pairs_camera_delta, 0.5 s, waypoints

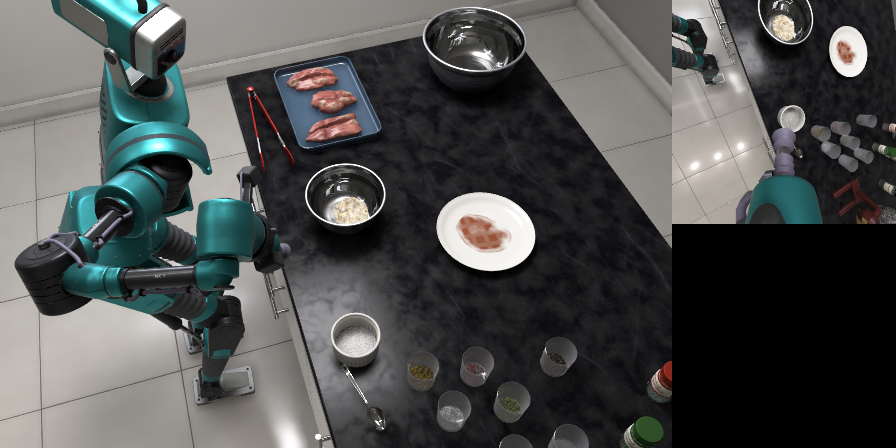R -80 42 996, 33 21 92, 89 -38 -23, 40. Camera 1105, -2 -60 -80

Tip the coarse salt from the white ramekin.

position x=+13 y=+76 z=+18 rotation rx=+24.7 ry=+12.0 rz=+31.2
